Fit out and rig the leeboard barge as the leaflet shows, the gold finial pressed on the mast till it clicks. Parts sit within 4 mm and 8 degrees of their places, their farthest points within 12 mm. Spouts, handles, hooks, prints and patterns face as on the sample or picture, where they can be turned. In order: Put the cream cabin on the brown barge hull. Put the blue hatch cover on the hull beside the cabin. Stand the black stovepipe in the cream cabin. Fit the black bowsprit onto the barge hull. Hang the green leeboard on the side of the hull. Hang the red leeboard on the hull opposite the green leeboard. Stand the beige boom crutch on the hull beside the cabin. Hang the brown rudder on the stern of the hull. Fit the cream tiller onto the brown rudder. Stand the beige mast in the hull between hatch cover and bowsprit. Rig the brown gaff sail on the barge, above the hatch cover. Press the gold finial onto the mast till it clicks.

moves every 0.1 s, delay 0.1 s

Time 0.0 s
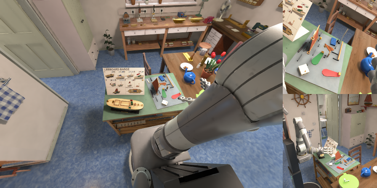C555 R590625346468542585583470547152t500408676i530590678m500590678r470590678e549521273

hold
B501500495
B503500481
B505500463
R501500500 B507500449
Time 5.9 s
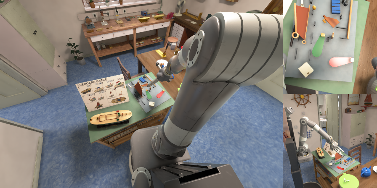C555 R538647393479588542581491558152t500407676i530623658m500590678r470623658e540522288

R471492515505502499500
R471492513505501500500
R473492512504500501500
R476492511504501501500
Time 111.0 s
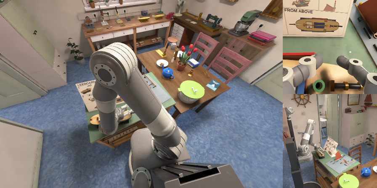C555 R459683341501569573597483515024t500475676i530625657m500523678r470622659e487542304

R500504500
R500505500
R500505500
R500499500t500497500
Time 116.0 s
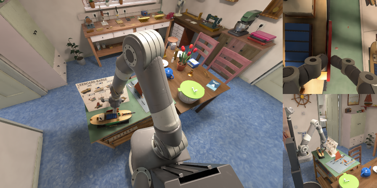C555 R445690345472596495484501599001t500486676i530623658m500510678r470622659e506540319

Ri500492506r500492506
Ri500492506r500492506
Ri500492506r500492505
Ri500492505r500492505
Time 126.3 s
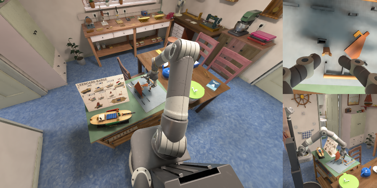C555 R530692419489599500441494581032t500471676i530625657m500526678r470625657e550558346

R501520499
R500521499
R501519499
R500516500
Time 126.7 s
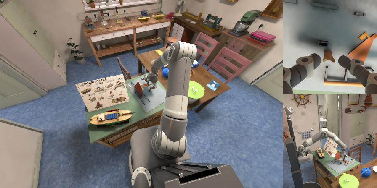C555 R530700419490600499440494580032t500471676i530625657m500526678r470625657e550562349

R500509500
hold
R500500499
Rt500504500m500495500
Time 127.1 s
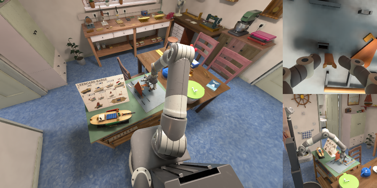C555 R531704418490600500440494580032t500471676i530625657m500526678r470625657e550565351

Rt500505500
Rm500494500
Rt500505500m500494500
Rt500505500m500494500
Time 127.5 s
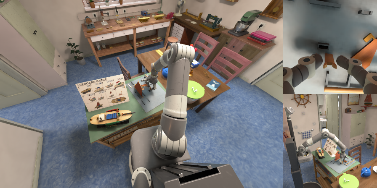C555 R531704418490600500440494580024t500475676i530625657m500522678r470625657e550565351

Rt500505500m500494500
Rt500505500m500494500
Rt500501500m500498499
Rt500504498i500497503m500492496r500499501
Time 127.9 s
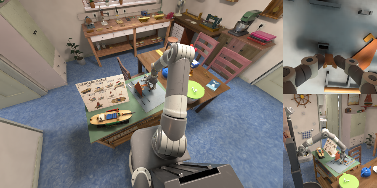C555 R531704418490600500440494580014t500479676i530625657m500516679r470625657e550565351

Rt500508496i500493506m500485493r500495505
Rt500511495m500482492r500491508
Ri500493506r500491507
Ri500492506r500492506
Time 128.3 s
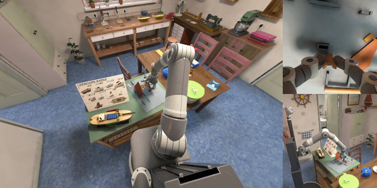C555 R531704418490600500440494580012t500480675i530619662m500515678r470619662e550565351

Ri500492506r500492506
Ri500492506r500492505
R500498500i500492505r500492505
R500489500
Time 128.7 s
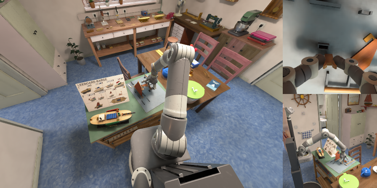C555 R531704418490600500440494580012t500480675i530611668m500515678r470609669e550565351

R500477500i500497502r500493504
R500463500i500495503r500493504
R500453500
R500446500i500497501r500496502
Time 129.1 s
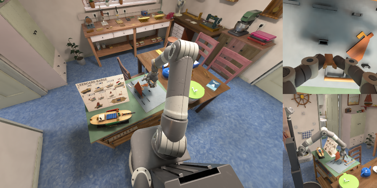C555 R530692418490600500440494579012t500480675i530605672m500515678r470601674e550559347

R500442499i500499501
R496440497i500498501r500498501
R489442492
R477451483499502500500i500501499r500498501
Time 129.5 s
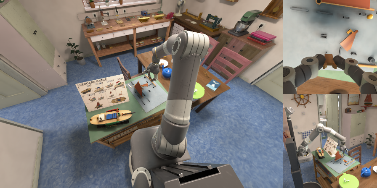C555 R529666417490600500440494580012t500480675i530602674m500515678r470598675e548547335

R466462474499504500500i500500499
R459475467499505500500i500499500
R455487464500505500500
R453495463500505500500i500495502r500499500
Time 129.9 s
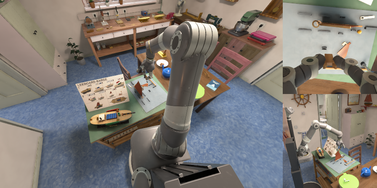C555 R514652405490600501445494583012t500480675i530600674m500515678r470597676e542536322

R452498463499506501500
R452500462499506501500
R453500462499505500500i500497501r500499500
R453500462500505500500
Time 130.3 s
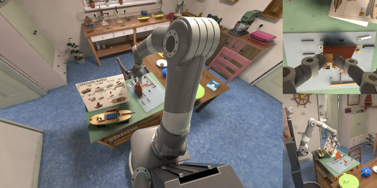C555 R493651388490599502452494588012t500480675i530596676m500515678r470596676e534530312

R453500462500505500500
R453500463499505501500
R453500463499505501500
R453500463500505500500e489498492
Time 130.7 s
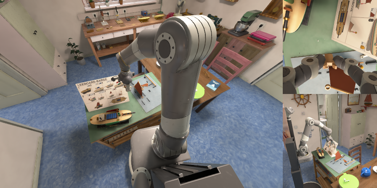C555 R472651372490599502460494591012t500480675i530594676m500515678r470595676e528527305

R453501462500505500500
R453504462500506501500
R453507463500506501500
R454511464499505501500
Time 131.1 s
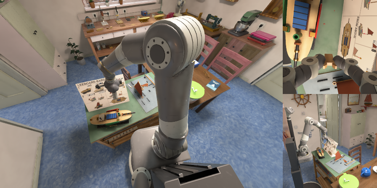C555 R450652355490599504468493594012t500480675i530594676m500515678r470595676e522527301

R455516465499505501500
R457523465500505500500
R458527466500505500500
R459530467500504501500
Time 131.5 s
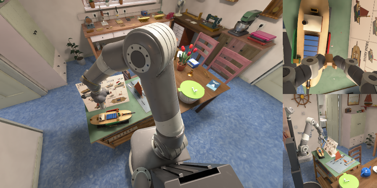C555 R430661339491600504475494597012t500480675i530594676m500515678r470595676e510531304

R462531470500504501500
R467530473500504501500
R473528479501503501500
R484525488501502501500
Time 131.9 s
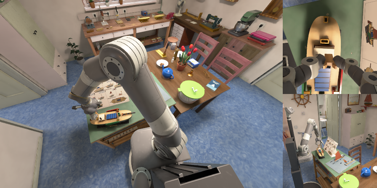C555 R415674326491600504481494598012t500480675i530594676m500515678r470595676e494539306

R494520496500501501500
R499511499
R501503500
R501500500
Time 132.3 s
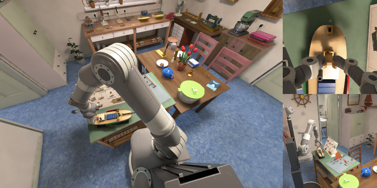C555 R411682324491599504483494598012t500480675i530594676m500515678r470595676e487543306

hold
hold
hold
R500502501
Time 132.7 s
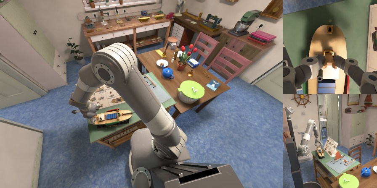C555 R411682324491599505483494598012t500480675i530594676m500515678r470595676e487543307

R500504502
R500503501
hold
hold
